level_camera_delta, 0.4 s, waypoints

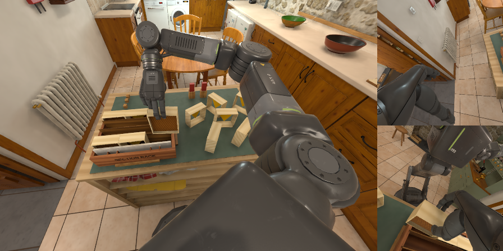R -94 338 351, 1 100 -2, 3 -2 -100, 41, tips 15 19 124, 23 74 125, 6 75 125, -9 40 59, -20 37 57. L -624 74 29, 1 100 0, 61 0 -79, 96, tips 15 12 123, 21 -106 124, 4 -106 125, -13 -107 122, -28 -104 102. Base. Head -38 50. Camera 604, 0 77 64, 100 0 0

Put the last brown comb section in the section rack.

R459519493500489501485t502520496i499490498m500491498r500500499l500500500 L500500499 B500500500 E499500
